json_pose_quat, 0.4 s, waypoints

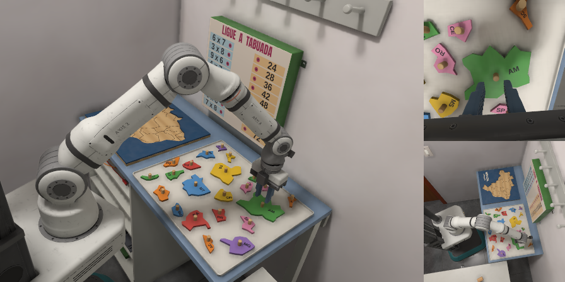R 513 -373 821, -1 0 -100, -18 -98 0, 30. Camera -298 -617 1580, 71 41 -57, 56 -82 10
{"arm": {"position": [0.513, -0.373, 0.821], "rotation": [0.001, 0.996, -0.093, -0.002], "gripper": 0.030}}

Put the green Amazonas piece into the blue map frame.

{"arm": {"position": [0.516, -0.376, 0.799], "rotation": [0.003, 0.996, -0.092, -0.001]}}
